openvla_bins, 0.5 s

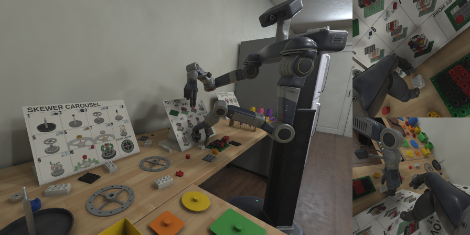R 99 -80 974, -3 98 21, -14 21 -97, 71, tips 15 4 124, 23 89 125, 6 90 125, -10 40 66, -22 39 60. L 140 138 940, -2 98 21, 73 16 -67, 42, tips 15 -19 124, 23 -75 126, 6 -75 125, -10 -40 66, -22 -39 60. Base. Camera 373, 2 -98 -21

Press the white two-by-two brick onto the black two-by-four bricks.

128 128 128 128 128 128 188 128 128 128 128 128 128 128 128 128 128 128 128 128 128 128 128 143 131 128 128 129 112 128 128 128 128 128 128 128 128 128 128 128 128 128 128 128 128 128 128
